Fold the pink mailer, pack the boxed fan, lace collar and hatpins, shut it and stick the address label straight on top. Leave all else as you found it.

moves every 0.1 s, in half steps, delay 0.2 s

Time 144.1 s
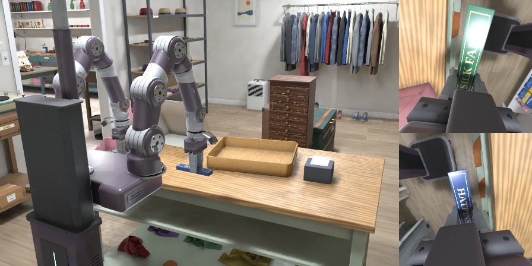C517 R496647595499600500550500587033e477528571 L416649644500600500450500413038e396529620

B498540497
B497547497
B497552496
B497558495
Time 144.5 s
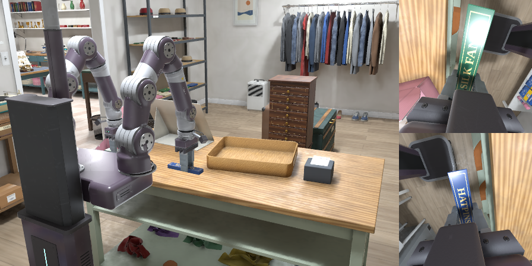C517 R485647600500600500551500586033e465528576 L405649650500600500450500414038e385529626

B497563495
B496568495
B496571495
B496573495
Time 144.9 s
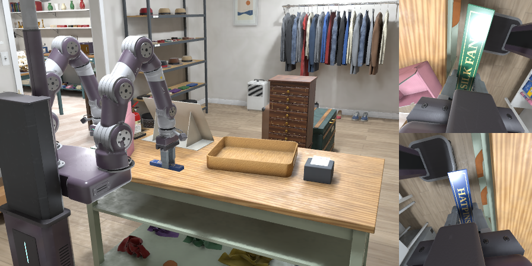C517 R468647608499600500552500586033e445528586 L389649659500600500449500414038e365529637

B496574494
B496573494
B496573494
B496573495
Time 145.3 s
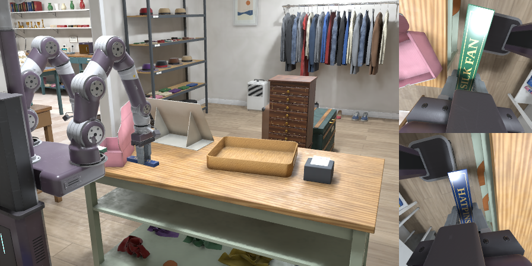C517 R438647623500600500553500585033e418528599 L360649675500600500447500415038e339529651

B496569495
B496566495
L501498498 B496562495
B497556496
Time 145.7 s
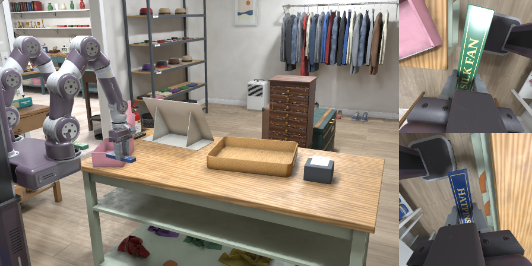C517 R413647636500600500554500584033e392528612 L335649689500600500446500416038e315529666

B497550496
B498543496
B498536497
B498528498
